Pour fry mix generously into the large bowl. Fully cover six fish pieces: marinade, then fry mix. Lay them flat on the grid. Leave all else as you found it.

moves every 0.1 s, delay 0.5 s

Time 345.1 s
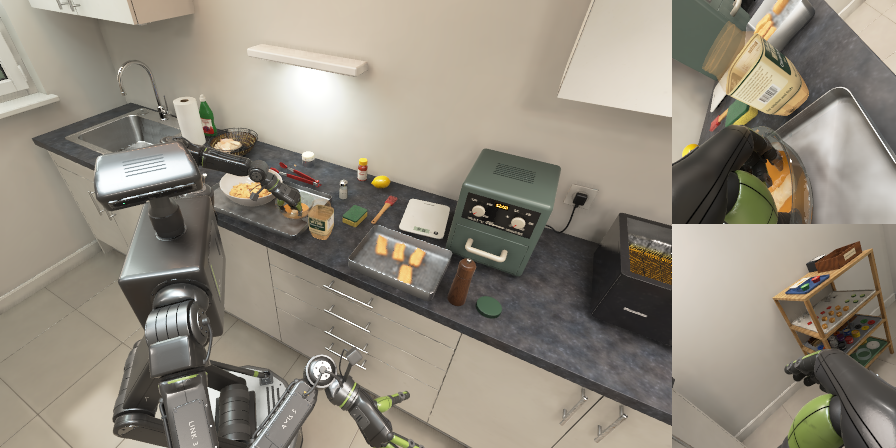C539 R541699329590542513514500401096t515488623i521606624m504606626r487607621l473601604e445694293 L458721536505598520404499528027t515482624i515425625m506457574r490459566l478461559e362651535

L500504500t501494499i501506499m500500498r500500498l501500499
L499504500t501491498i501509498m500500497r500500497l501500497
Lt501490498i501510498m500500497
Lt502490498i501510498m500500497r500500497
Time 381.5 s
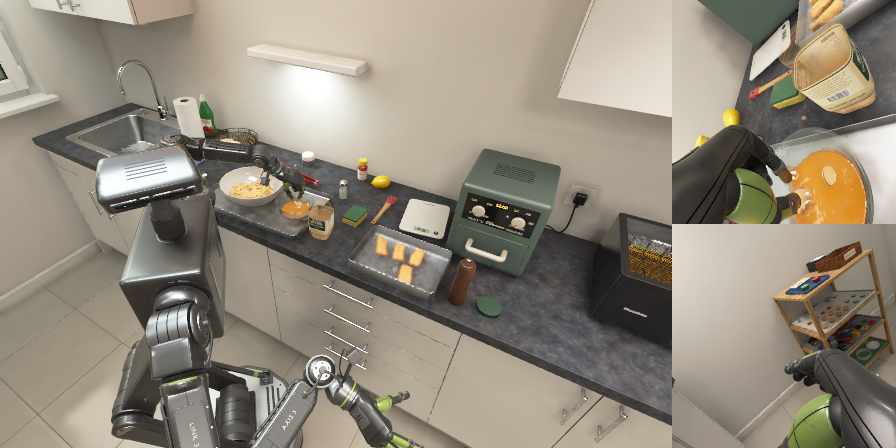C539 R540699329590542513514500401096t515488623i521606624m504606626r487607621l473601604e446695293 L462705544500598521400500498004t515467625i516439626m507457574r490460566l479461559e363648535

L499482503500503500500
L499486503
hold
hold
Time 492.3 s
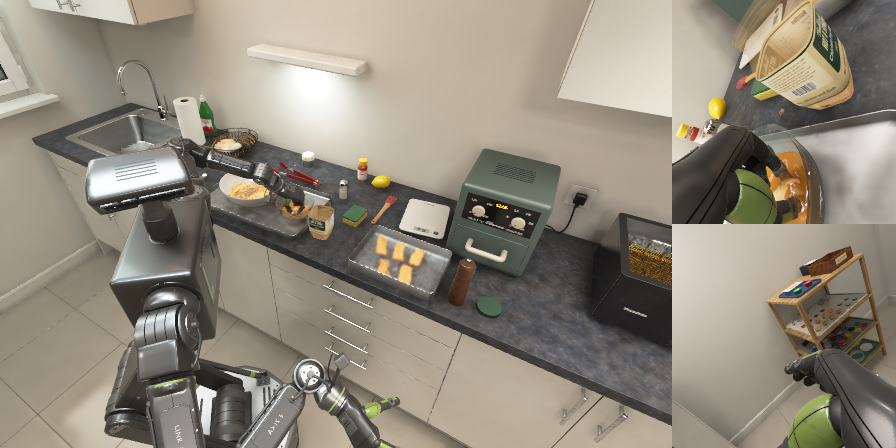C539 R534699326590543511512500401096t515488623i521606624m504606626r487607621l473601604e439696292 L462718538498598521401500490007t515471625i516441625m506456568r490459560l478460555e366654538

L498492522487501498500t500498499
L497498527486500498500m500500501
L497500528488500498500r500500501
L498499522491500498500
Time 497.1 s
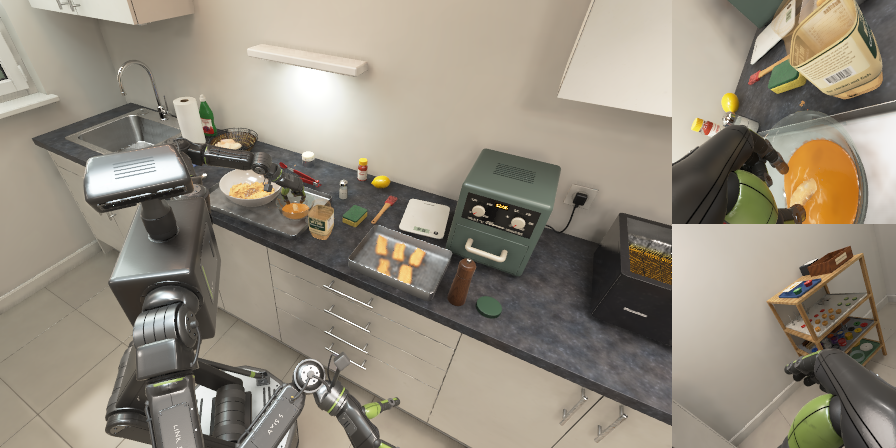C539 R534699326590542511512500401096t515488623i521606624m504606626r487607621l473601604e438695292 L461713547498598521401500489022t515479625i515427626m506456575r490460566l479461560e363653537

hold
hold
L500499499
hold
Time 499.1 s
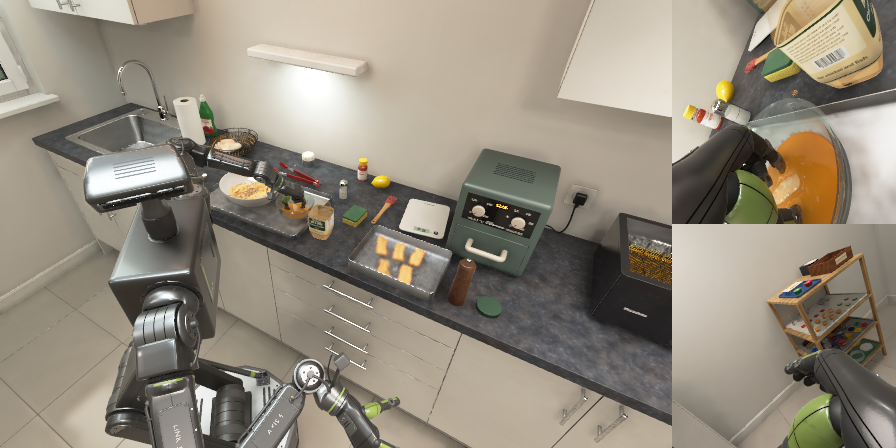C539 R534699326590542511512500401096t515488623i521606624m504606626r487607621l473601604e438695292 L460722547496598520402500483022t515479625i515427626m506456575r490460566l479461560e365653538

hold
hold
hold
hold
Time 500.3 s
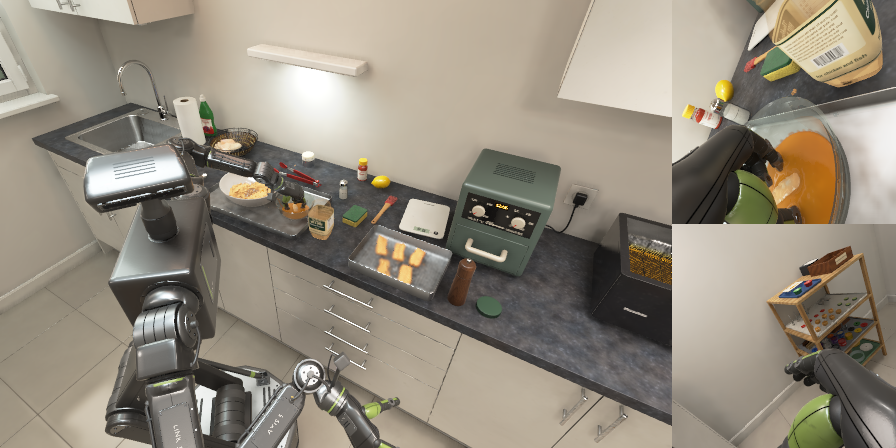C539 R534699326590542511512500401096t515488623i521606624m504606626r487607621l473601604e438695292 L461722547496598520402500483022t515479625i515427626m506456575r490460566l479461560e366653538

Lm500500497r500500497l501500497
Lt501497500m500500497
Lm500500497r500499498l500499498
Lm500500497
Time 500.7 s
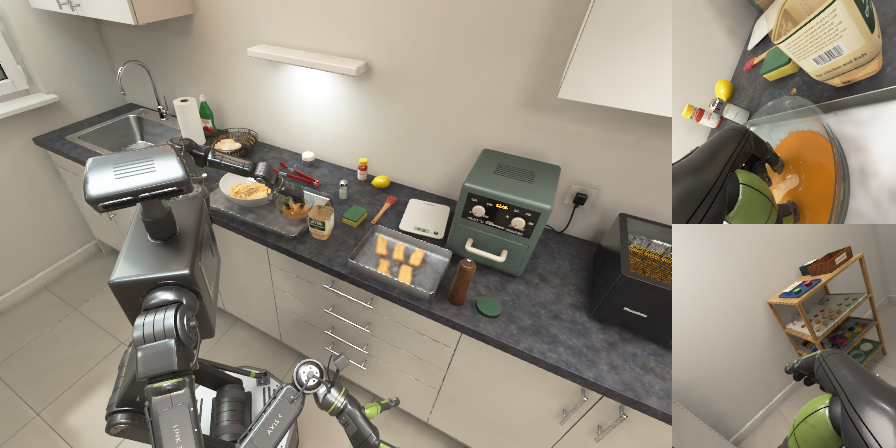C539 R534699326590542511512500401096t515488623i521606624m504606626r487607621l473601604e438695292 L460722547496598520402500482010t515471623i516436625m507456572r490460564l479461558e366653538

Lt501497500
Lr499499499
Li501503500
L500500498501500500500t501496499
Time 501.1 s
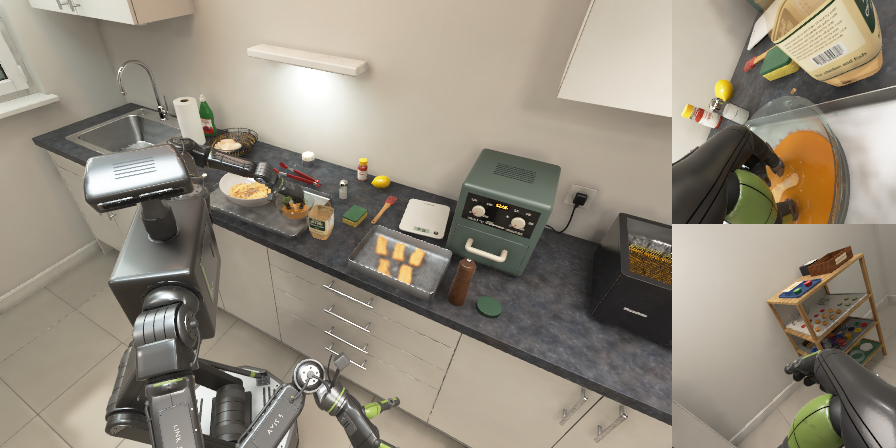C539 R534699326590542511512500401096t515488623i521606624m504606626r487607621l473601604e438695292 L461722547496598520402500482008t515470623i515438624m507456569r490460561l479461555e366653538

L502500492503500501500
L505500485506500502500i500504499
L506499481507500502500
L505498482506500501500
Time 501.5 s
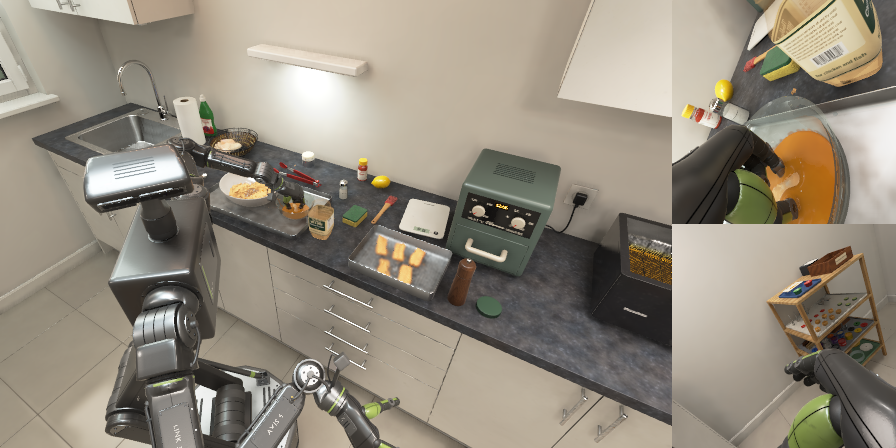C539 R534699326590542511512500401096t515488623i521606624m504606626r487607621l473601604e438695292 L460722547496598520402500483008t515469624i515438624m507456567r490459559l479460554e366653538

L502492489502500500500i500502500
L499487496496500499500t500498500m500500501
L497484500493500498500r500500501e489502495
L497482502494500498500t500497500l500500501
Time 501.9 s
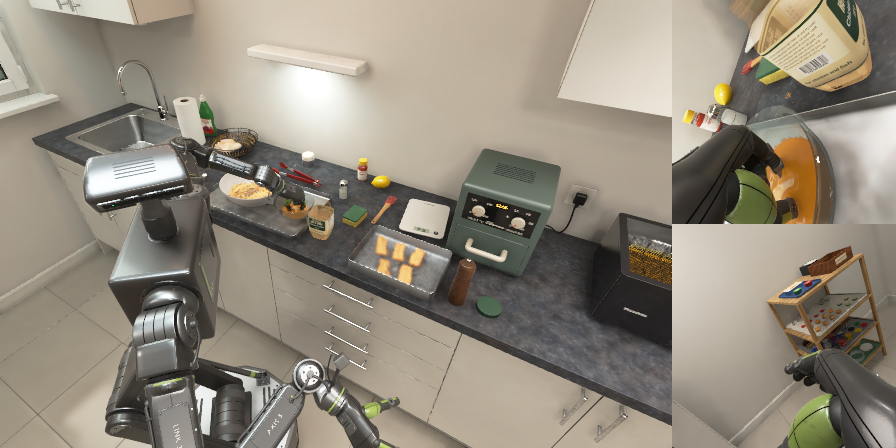C539 R534699326590542511512500401096t515488623i521606624m504606626r487607621l473601604e438695292 L462722543495596526402499483006t515469624i516438625m507456566r490459559l478460554e368653539

L497480504496500499500i500504499
L498480505
L499481504499500500500t501496499m500500501l501500500
L499482504
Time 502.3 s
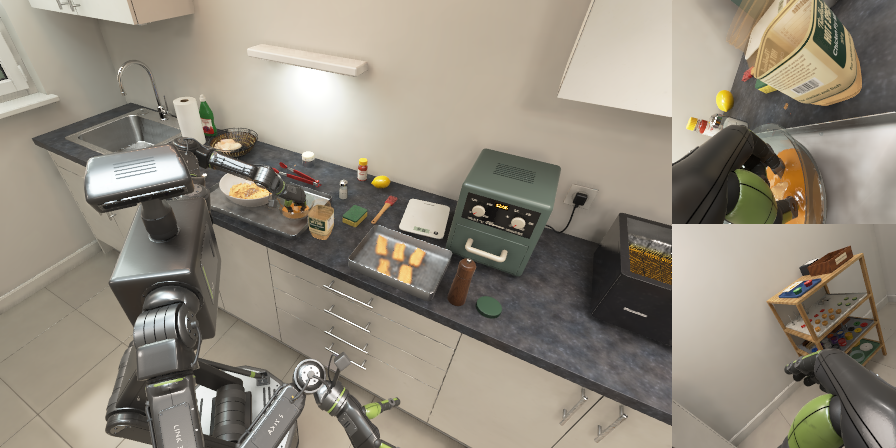C539 R534699326590543511512500401096t515488623i521606624m504606626r487607621l473601604e438695292 L462719539495596526402500482007t515469624i515438625m507456567r490459559l478460554e369654539

L499489503
L500496501
hold
L500499499
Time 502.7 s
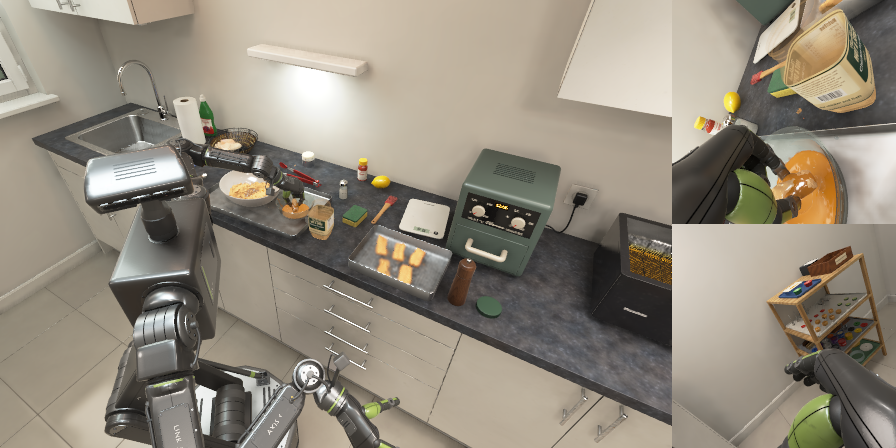C539 R534699326590542511512500401096t515488623i521606624m504606626r487607621l473601604e438695292 L461710540496598521402500482006t515468624i515438625m507456567r490459560l478460555e365654538

hold
hold
hold
hold
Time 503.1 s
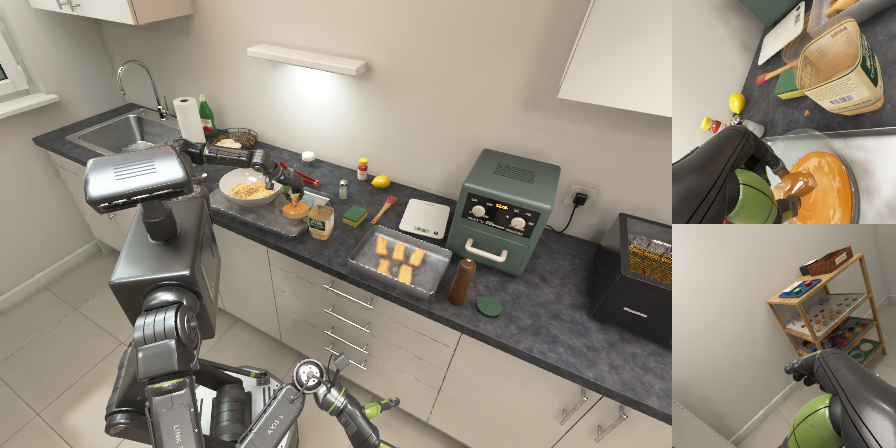C539 R534699326590542511512500401096t515488623i521606624m504606626r487607621l473601604e438695292 L461707541496598520402500482006t515468624i515438625m507456568r490459560l479460555e364654537

hold
hold
hold
hold
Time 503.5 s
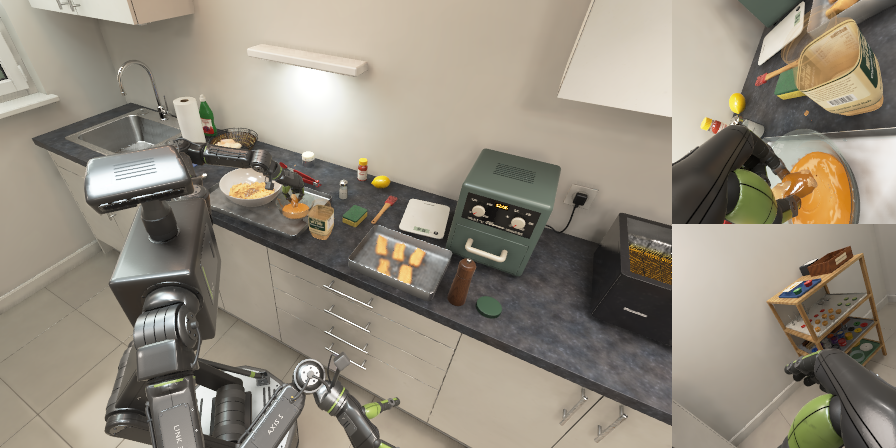C539 R534699326590542511512500401096t515488623i521606624m504606626r487607621l473601604e438695292 L461707541496598520402500482005t515468624i515438625m507456568r490459560l479460555e364654537

hold
hold
hold
hold
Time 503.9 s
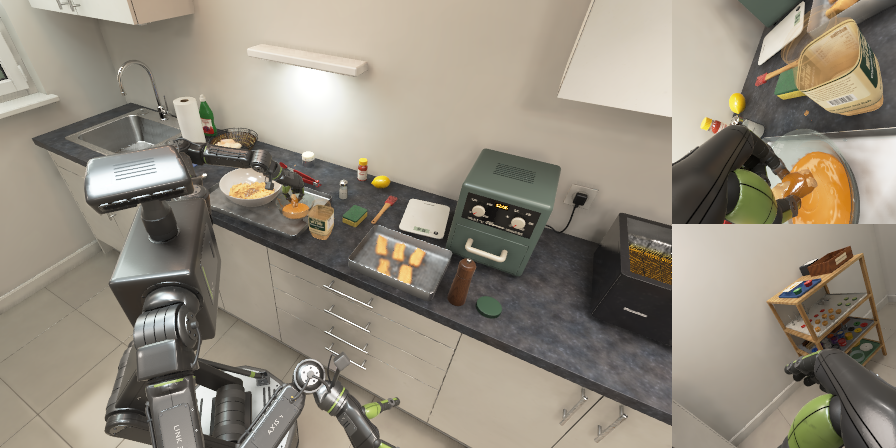C539 R534699326590542511512500401096t515488623i521606624m504606626r487607621l473601604e438695292 L461707541496598520402500482005t515468624i515438625m507456568r490459560l479460555e364654537

hold
hold
hold
hold
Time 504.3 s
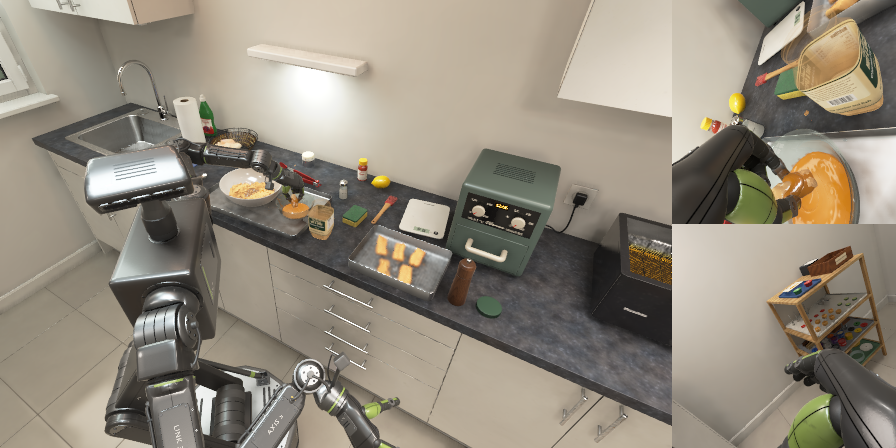C539 R534699326590542511512500401096t515488623i521606624m504606626r487607621l473601604e438695292 L461707541496598520402500482005t515468624i515438625m507456568r490459560l479460555e364654537

hold
hold
hold
hold
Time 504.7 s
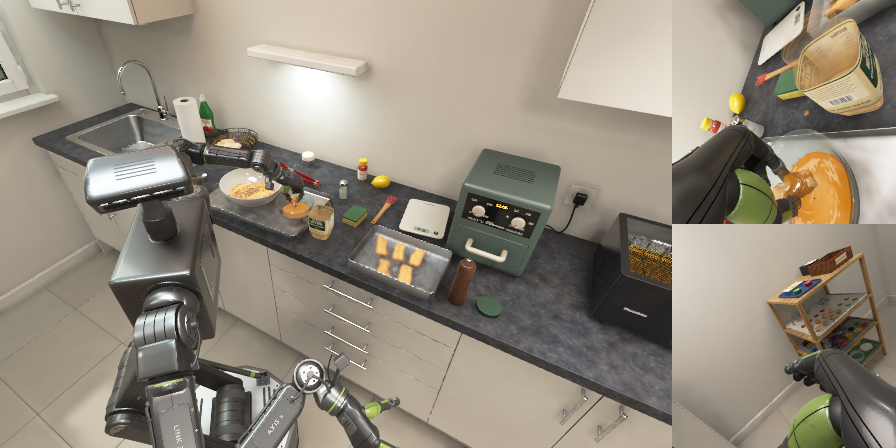C539 R534699326590542511512500401096t515488623i521606624m504606626r487607621l473601604e438695292 L461707541496598520402500482005t515468624i515438625m507456568r490459560l479460555e364654537

hold
hold
hold
hold
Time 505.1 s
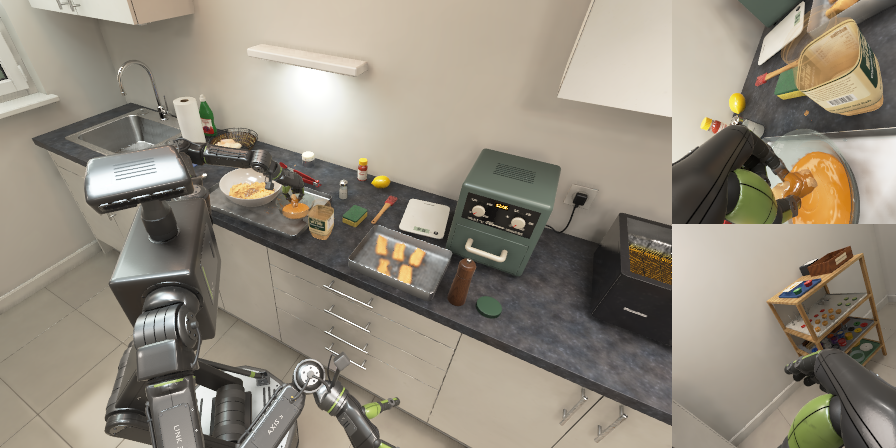C539 R534699326590542511512500401096t515488623i521606624m504606626r487607621l473601604e438695292 L461707541496598520402500482005t515468624i515438625m507456568r490459560l479460555e364654537

hold
hold
hold
hold
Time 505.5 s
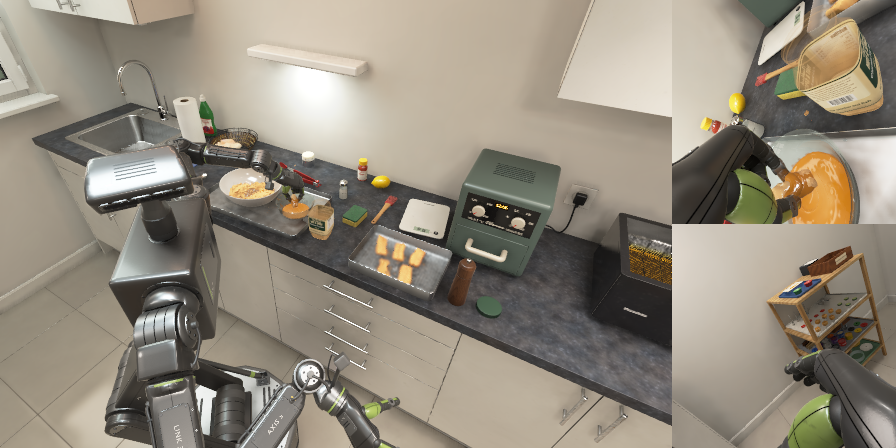C539 R534699326590542511512500401096t515488623i521606624m504606626r487607621l473601604e438695292 L461707541496598520402500482005t515468624i515438625m507456568r490459560l479460555e364654537

hold
hold
hold
hold
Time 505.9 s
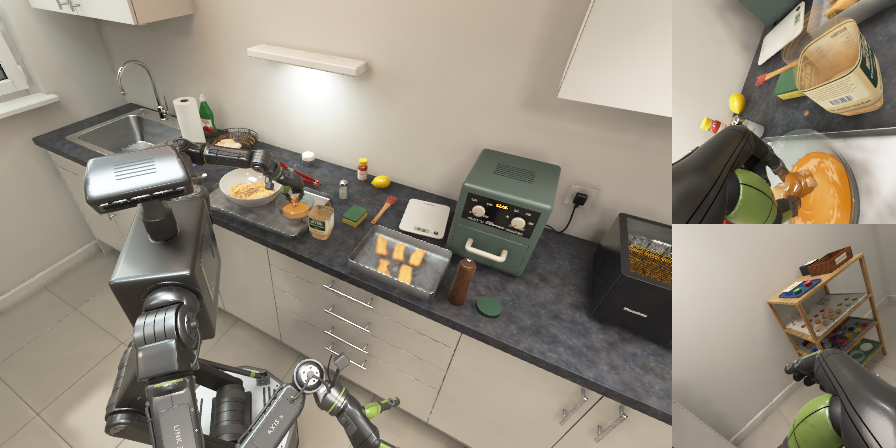C539 R534699326590542511512500401096t515488623i521606624m504606626r487607621l473601604e438695292 L461707541496598520402500482005t515468624i515438625m507456568r490459560l479460555e364654537

hold
hold
hold
hold
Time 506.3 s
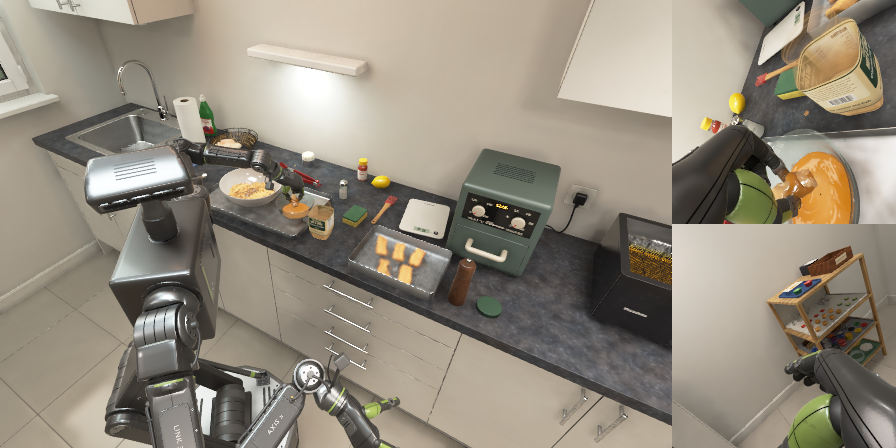C539 R534699326590542511512500401096t515488623i521606624m504606626r487607621l473601604e438695292 L461707541496598520402500482005t515468624i515438625m507456568r490459560l479460555e364654537

hold
hold
hold
hold
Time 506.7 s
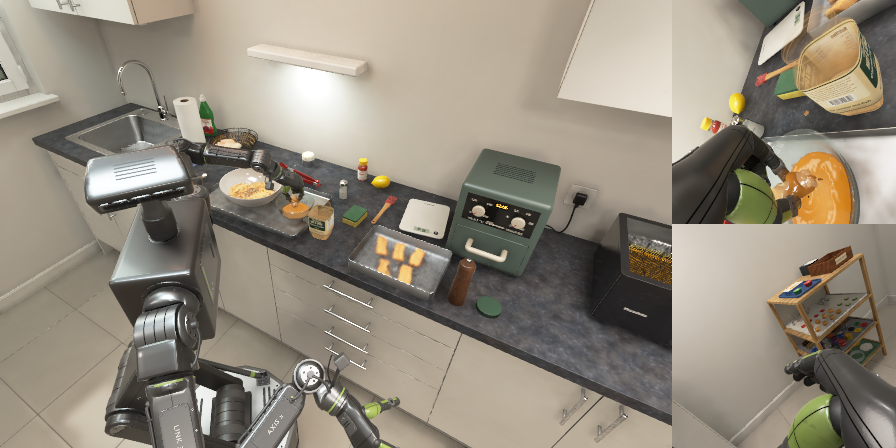C539 R534699326590542511512500401096t515488623i521606624m504606626r487607621l473601604e438695292 L461707541496598520402500482005t515468624i515438625m507456568r490459560l479460555e364654537

hold
hold
hold
hold
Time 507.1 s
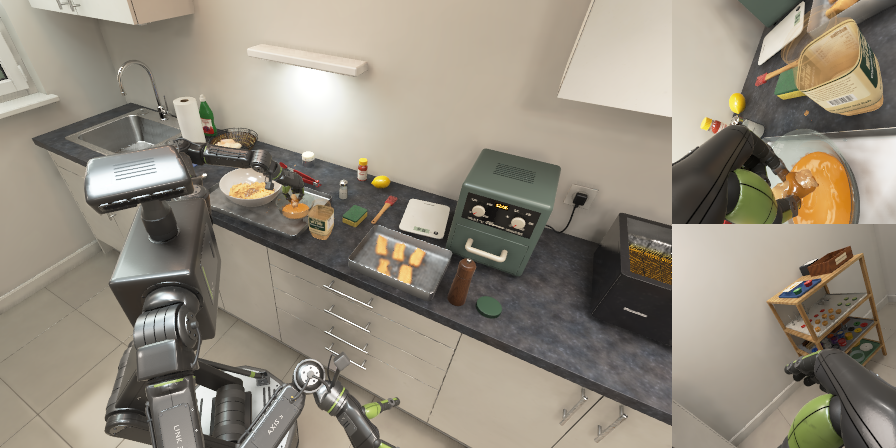C539 R534699326590542511512500401096t515488623i521606624m504606626r487607621l473601604e438695292 L461707541496598520402500482005t515468624i515438625m507456568r490459560l479460555e364654537

hold
hold
hold
hold
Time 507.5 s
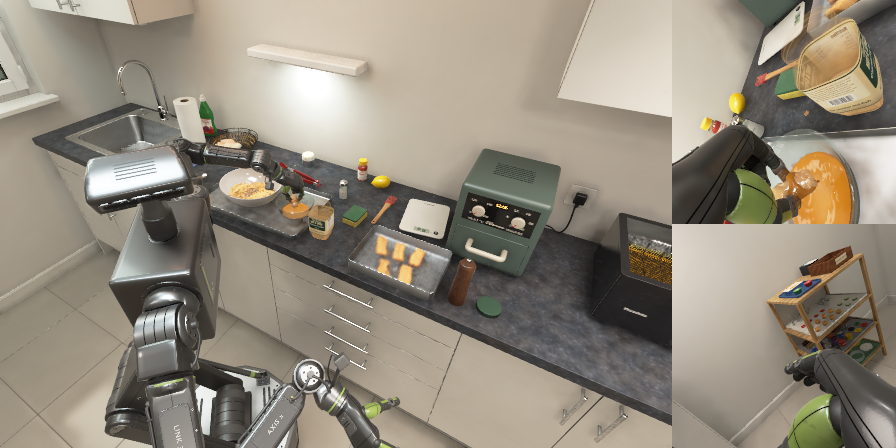C539 R534699326590542511512500401096t515488623i521606624m504606626r487607621l473601604e438695292 L461707541496598520402500482005t515468624i515438625m507456568r490459560l479460555e364654537

hold
hold
hold
hold
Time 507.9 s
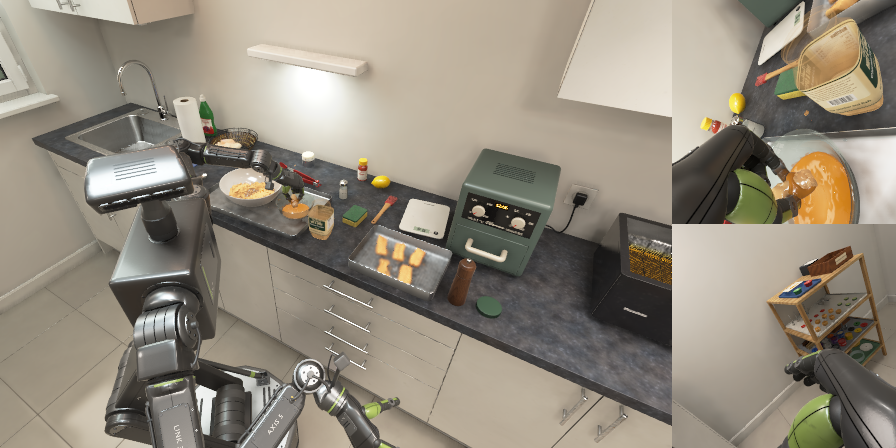C539 R534699326590542511512500401096t515488623i521606624m504606626r487607621l473601604e438695292 L461707541496598520402500482005t515468624i515438625m507456568r490459560l479460555e364654537

hold
hold
hold
hold
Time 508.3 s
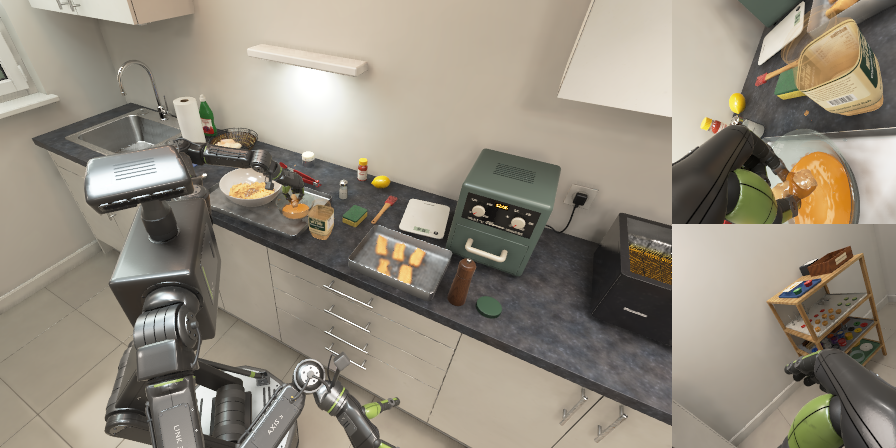C539 R534699326590542511512500401096t515488623i521606624m504606626r487607621l473601604e438695292 L461707541496598520402500482005t515468624i515438625m507456568r490459560l479460555e364654537

hold
hold
hold
hold
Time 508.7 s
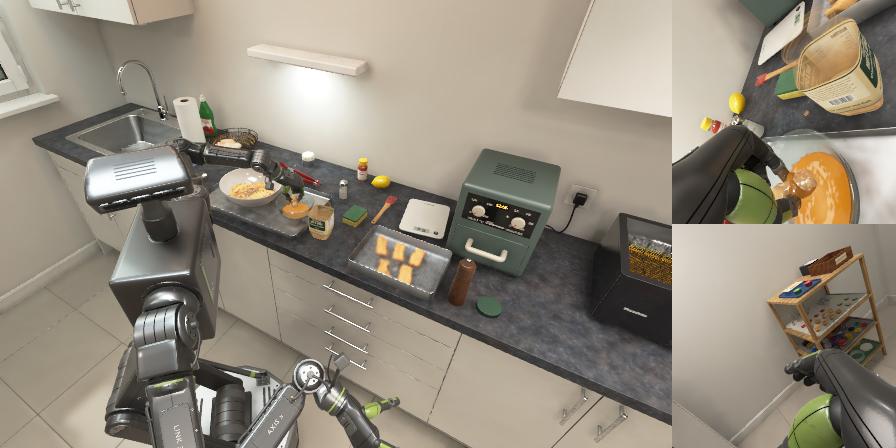C539 R534699326590542511512500401096t515488623i521606624m504606626r487607621l473601604e438695292 L461707541496598520402500482005t515468624i515438625m507456568r490459560l479460555e364654537

hold
hold
hold
hold
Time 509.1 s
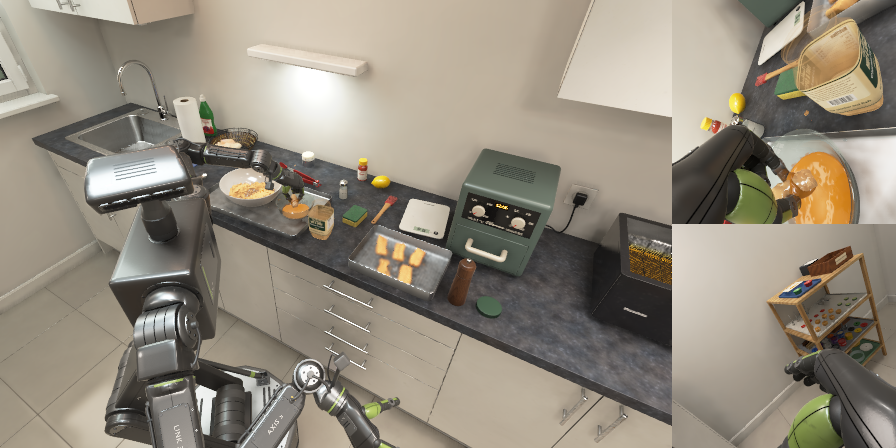C539 R534699326590542511512500401096t515488623i521606624m504606626r487607621l473601604e438695292 L461707541496598520402500482005t515468624i515438625m507456568r490459560l479460555e364654537

hold
hold
hold
hold
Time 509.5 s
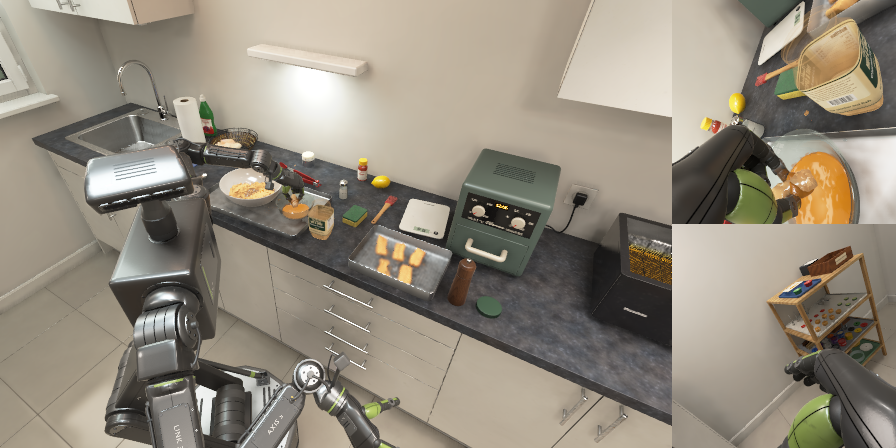C539 R534699326590542511512500401096t515488623i521606624m504606626r487607621l473601604e438695292 L461707541496598520402500482005t515468624i515438625m507456568r490459560l479460555e364654537

hold
hold
L496487503500502500500
L491474506500505500500
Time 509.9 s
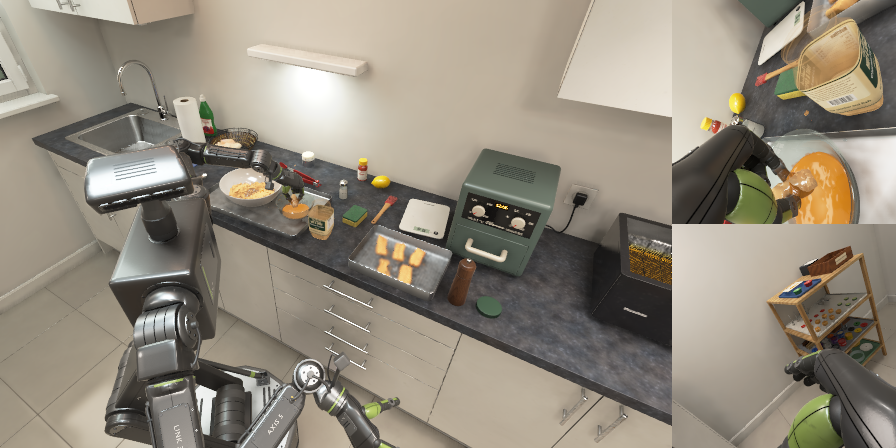C539 R534699326590542511512500401096t515488623i521606624m504606626r487607621l473601604e438695292 L461707541496598520402500482005t515468624i515438625m507456568r490459560l479460555e364654537

L483468512500509500500e480502490
L476470517500513500500e477504487
L469480522500516500500e474504484
L465492526501518500500e474506483
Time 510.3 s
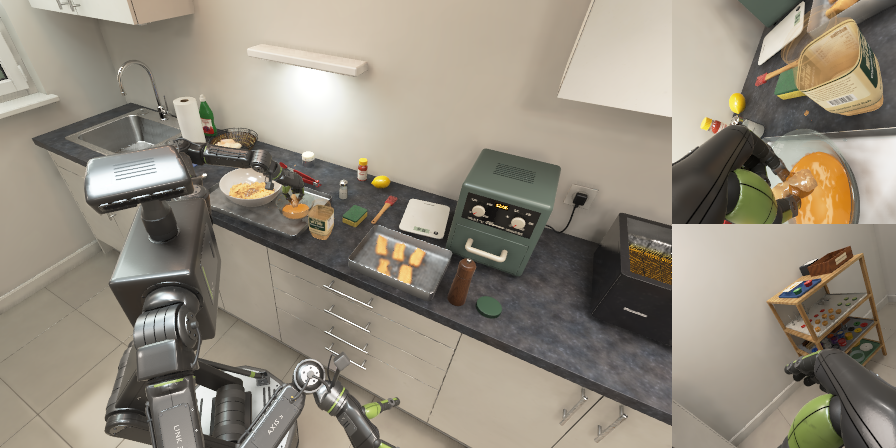C539 R534699326590542511512500401096t515488623i521606624m504606626r487607621l473601604e438695292 L461707541496598520402500482005t515468624i515438625m507456568r490459560l479460555e364654537

L464499528501519500500e480508486
L464500528500519500500e487510490
L464500527500519500500
L464500527501519500500
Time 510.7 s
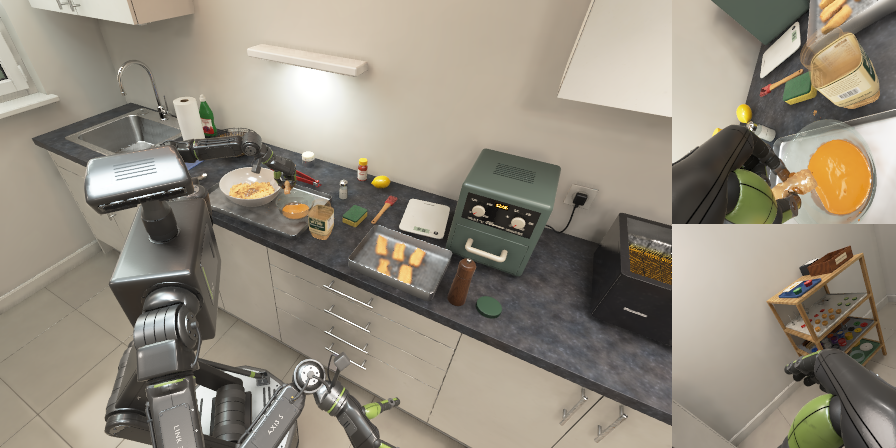C539 R534699326590542511512500401096t515488623i521606624m504606626r487607621l473601604e438695292 L453694548500598521400500498005t515468624i515438625m507456568r490459560l479460555e356654533

L464500527501519500500
L465502526501518501500
L470510523501515501500
L477518519501512501500
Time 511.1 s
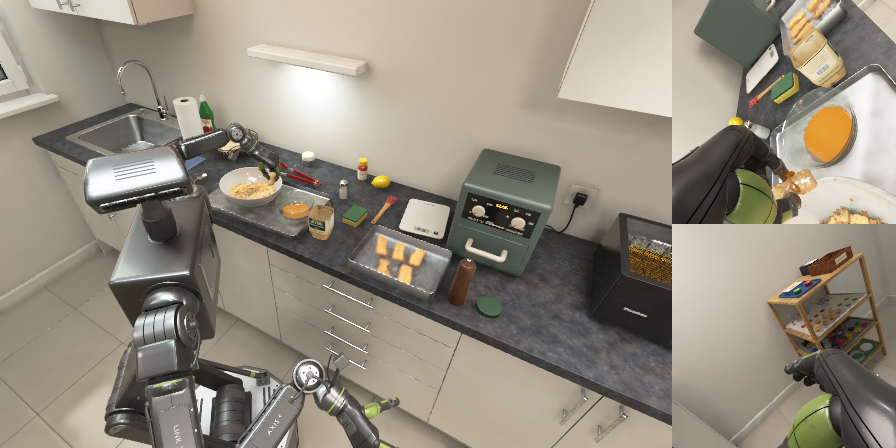C539 R534699326590542511512500401096t515488623i521606624m504606626r487607621l473601604e438695292 L439693559505598520403500523005t515468624i515438625m507456568r490459560l479460555e347658527

L485523512501507501500
L492523506
L497514502
hold
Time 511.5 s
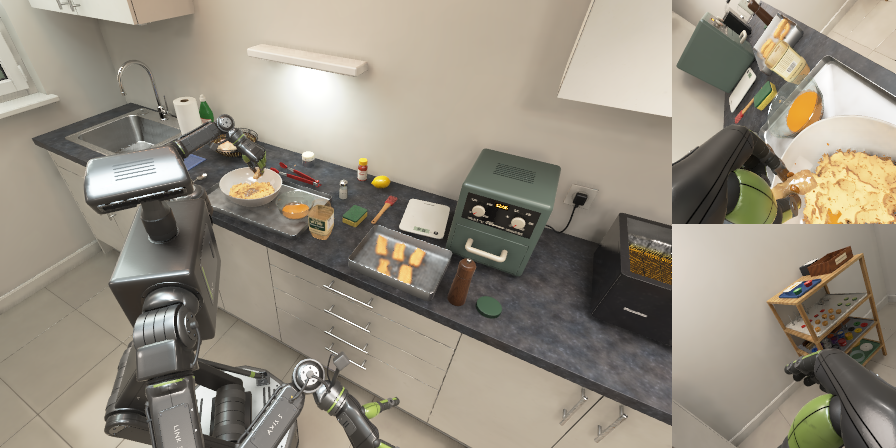C539 R534699326590542511512500401096t515488623i521606624m504606626r487607621l473601604e438695292 L421694572511598518414500551005t515468624i515438625m507456568r490459560l479460555e347661527

hold
hold
hold
hold
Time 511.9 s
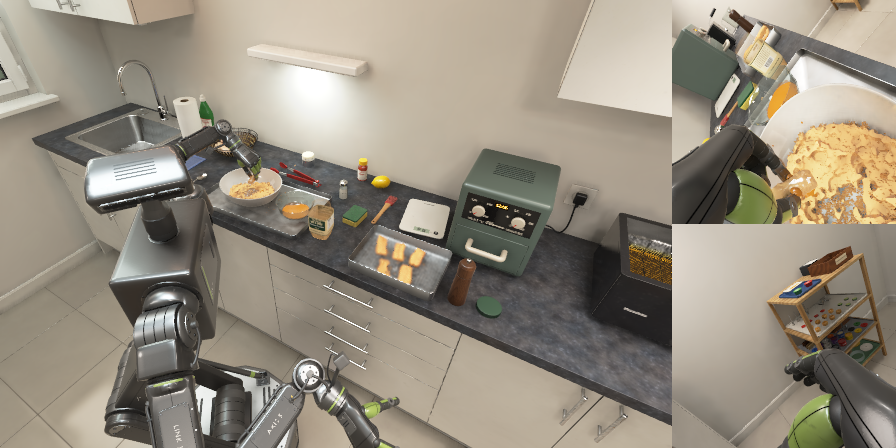C539 R534699326590542511512500401096t515488623i521606624m504606626r487607621l473601604e438695292 L415704577512598517419500559005t515468624i515438625m507456568r490459560l479460555e348662527

L501498500
hold
hold
hold
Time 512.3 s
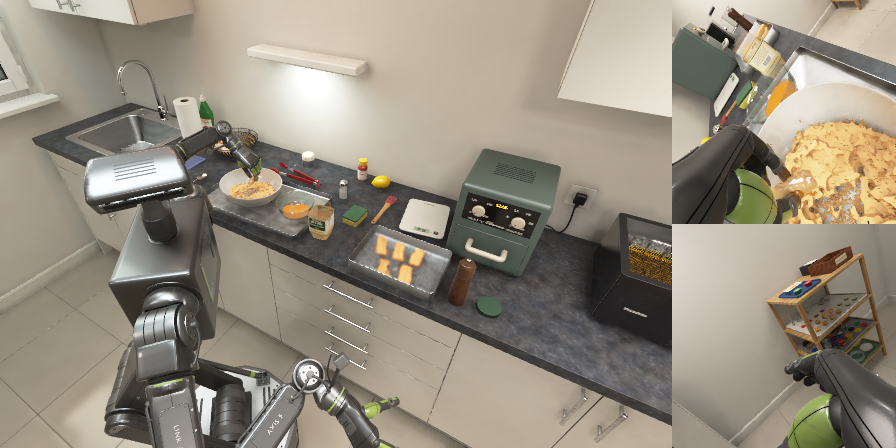C539 R534699326590542511512500401096t515488623i521606624m504606626r487607621l473601604e438695292 L415704577512598517419500558005t515468624i515438625m507456568r490459560l479460555e348662527

hold
hold
L506505490497501494500
L511512480493502488500
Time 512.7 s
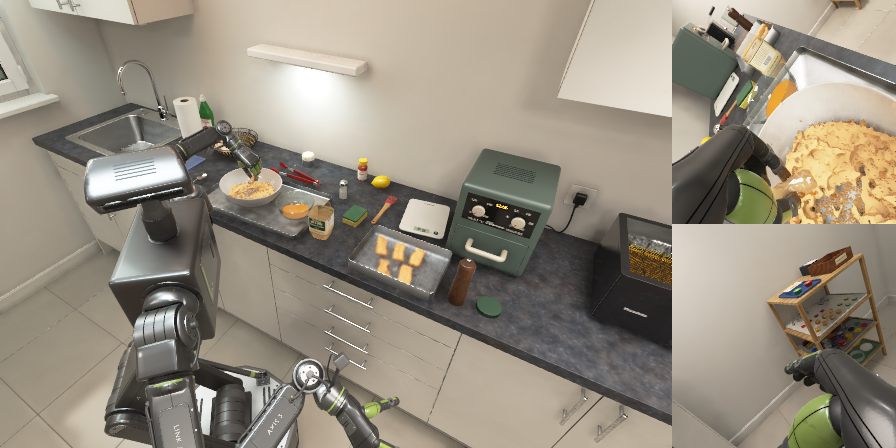C539 R534699326590542511512500401096t515488623i521606624m504606626r487607621l473601604e438695292 L415704577512598517419499558005t515468624i515438625m507456568r490459560l479460555e348662528

L513516475491503485500
L514518474490503484500
L513520479492502487500
L510521486496501492500
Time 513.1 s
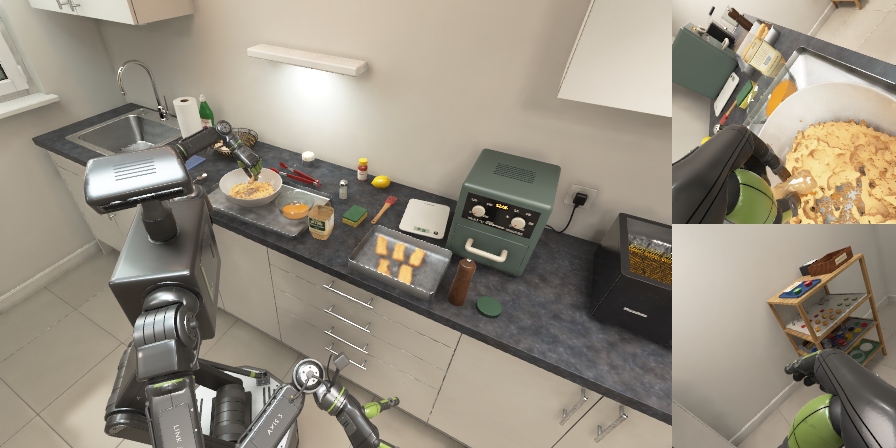C539 R534699326590542511512500401096t515488623i521606624m504606626r487607621l473601604e438696292 L416704576513598517419501559005t515468624i515438625m507456568r490459560l479460555e348662528

L502519495
L494515503501500501500
L488509509502500503500
L484503513503500504500
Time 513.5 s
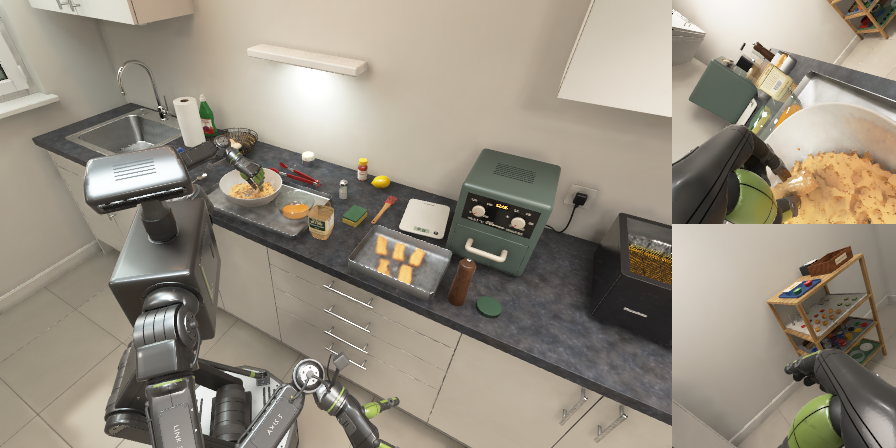C539 R534699326590542511512500401096t515488623i521606624m504606626r487607621l473601604e438696292 L422712565535594502424527560005t515468624i515438625m507456568r490459560l479460555e345671524

L482500514
L482498514501500502500
L486491511
L490483508501500501500
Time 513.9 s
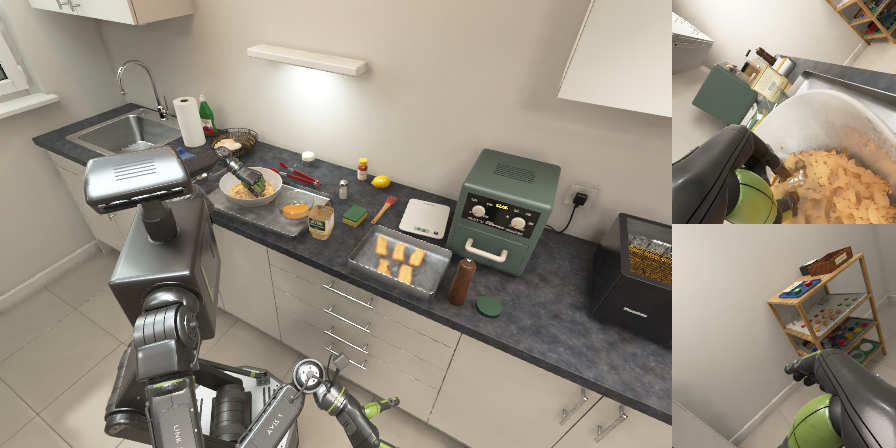C539 R534699326590542511512500401096t515488623i521606624m504606626r487607621l473601604e438695292 L422720564538593501425530560005t515468624i515438625m507456568r490459560l479460555e345675522

L492477506505500504500
L492477506509501509500
L489487509516500515500
L485499512522500520500
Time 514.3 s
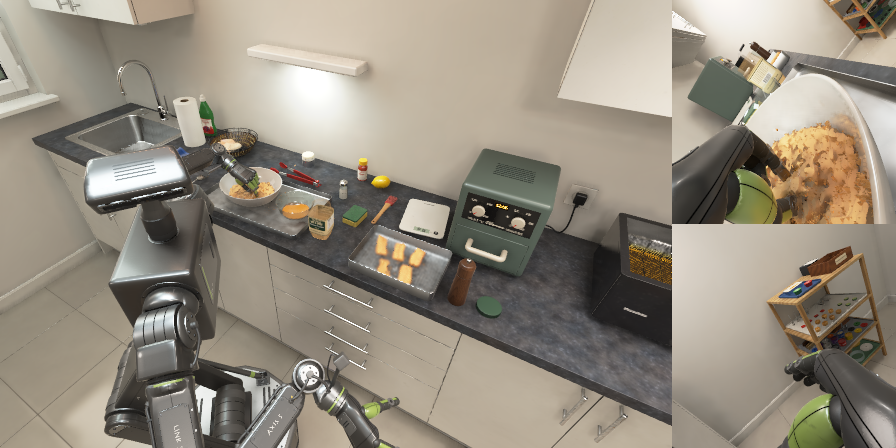C539 R534699326590542511512500401096t515488623i521606624m504606626r487607621l473601604e438695292 L414720571535594503424526560005t515468624i515438625m507456568r490459560l479460555e346674523

L483504514524500522500
L483507514523500521500
L487513512517500516500
L492518507509500509500
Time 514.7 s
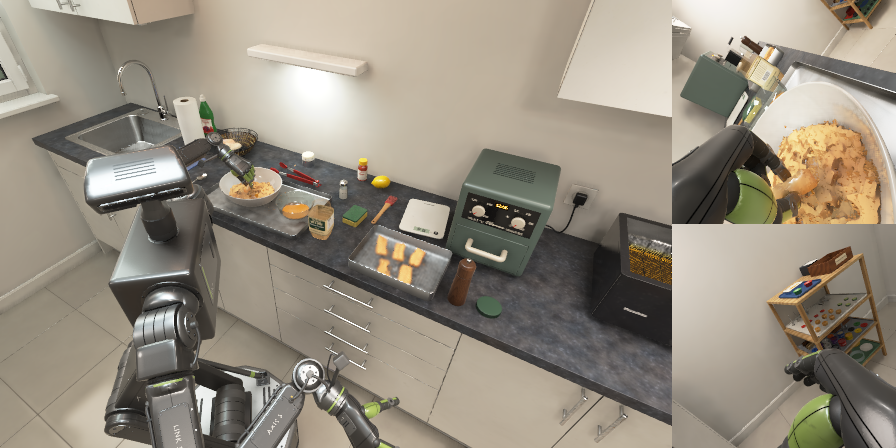C539 R534699326590542511512500401096t515488623i521606624m504606626r487607621l473601604e438695292 L409711575526596513423512563005t515468624i515438625m507456568r490459560l479460555e344669523

L501516500502500501500
L509511493497500495500
L515505488494500493500e501512500
L518502485494500493500
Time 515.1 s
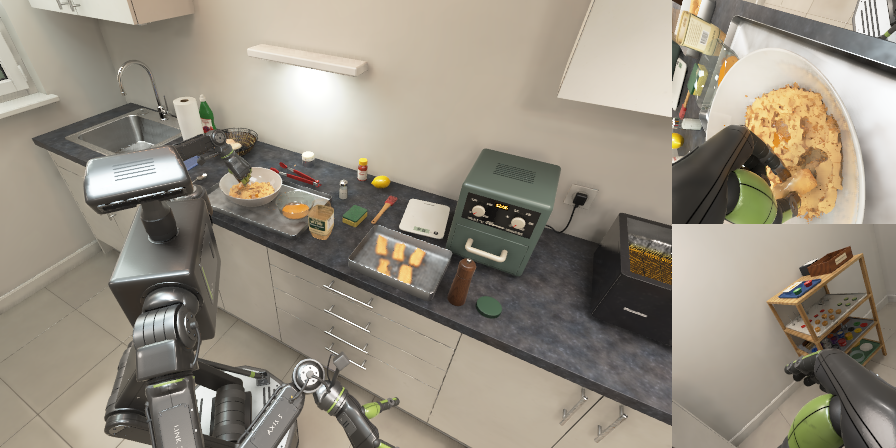C539 R534699326590542511512500401096t515488623i521606624m504606626r487607621l473601604e438696292 L401714582497589546427467559005t515468624i515438625m507456568r490459560l479460555e341660521

L519500485496500495500
L519499485498500497500
L519499485
L517499486
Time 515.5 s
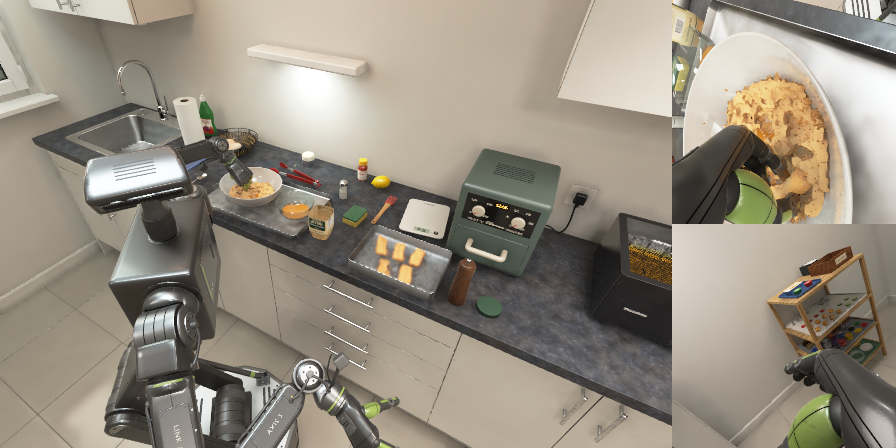C539 R534699326590542511512500401096t515488623i521606624m504606626r487607621l473601604e438696292 L402720582497588547427466559005t515468624i515439625m507456568r490459560l479460555e340661521

L511499491
hold
hold
hold
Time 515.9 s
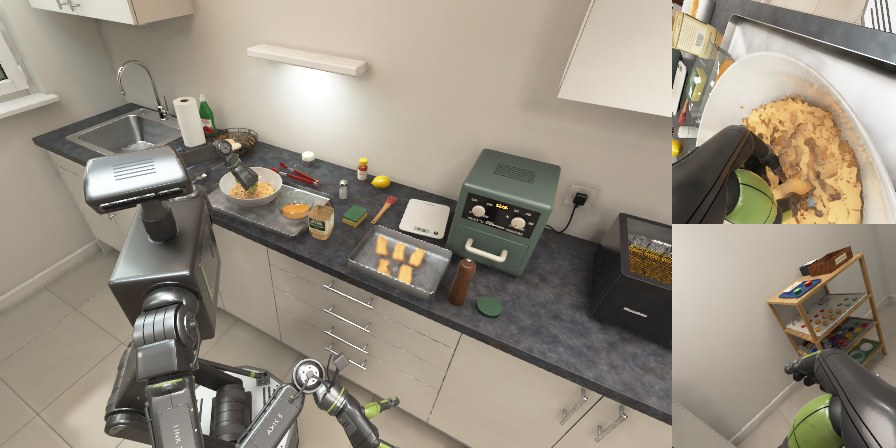C539 R534699326590542511512500401096t515488623i521606624m504606626r487607621l473601604e438695292 L409720576502591542425474560005t515468624i515439625m507456568r490459560l479460555e341663521

hold
hold
L500500501
hold
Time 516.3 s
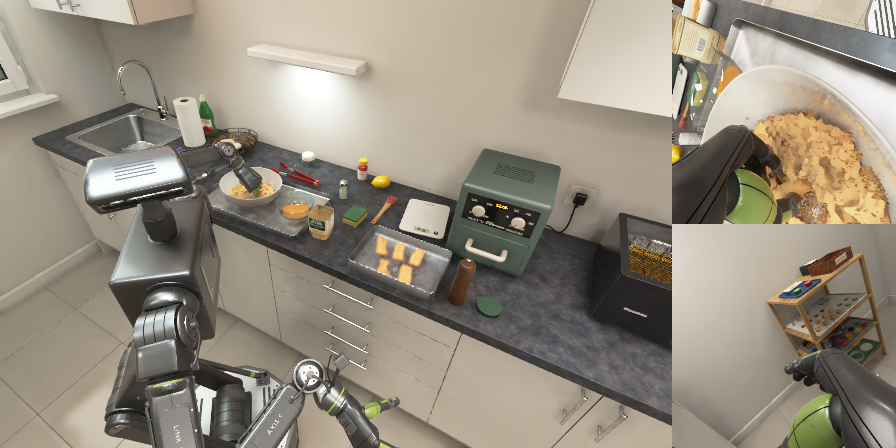C539 R534699326590542511512500401096t515488623i521606624m504606626r487607621l473601604e438695292 L414720572502591542425474561005t515468624i515439625m507456568r490459560l479460555e341663521

hold
hold
hold
hold
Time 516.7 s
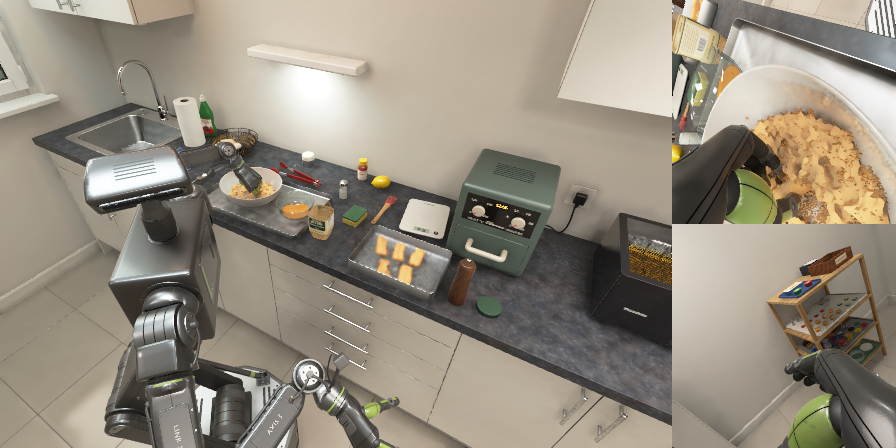C539 R534699326590542511512500401096t515488623i521606624m504606626r487607621l473601604e438695292 L414720572503591542425474560005t515468624i515439625m507456568r490459560l479460555e341663521

hold
hold
L500491499
L500482499499500501500
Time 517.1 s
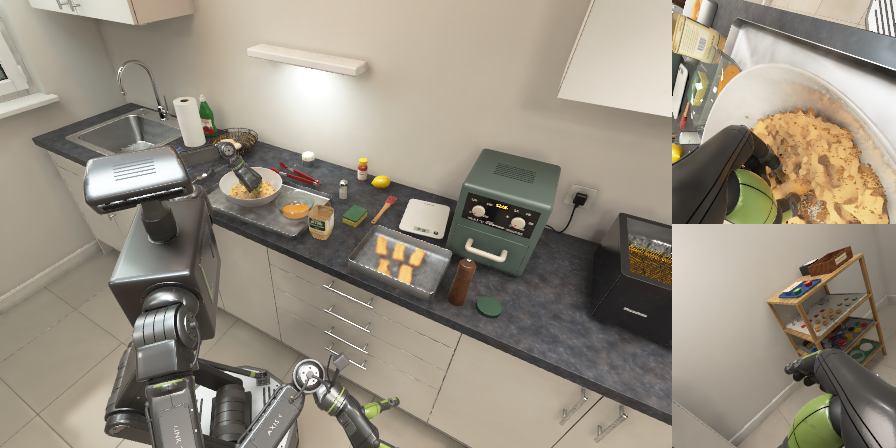C539 R534699326590542511512500401096t515488623i521606624m504606626r487607621l473601604e438695292 L413721572503591542425474560005t515468624i515439625m507456568r490459560l479460555e341663521

L498479497494499502500
L496479493487499503500
L493484489479498505500
L490490487473497507500
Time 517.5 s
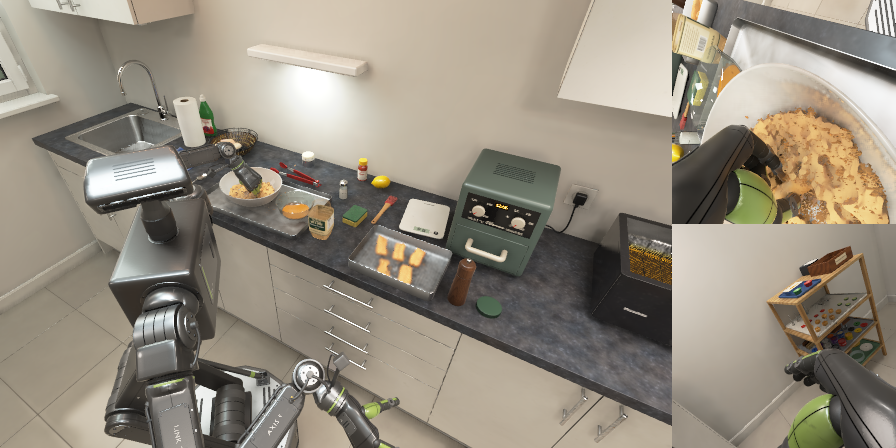C539 R534699326590542511512500401096t515488623i521606624m504606626r487607621l473601604e438695292 L413720572502591542425474561005t515468624i515439625m507456568r490459560l479460555e341663521

L489494486471497508500
L490498486472497508500
L491508487480498506500
L493518490489499503500
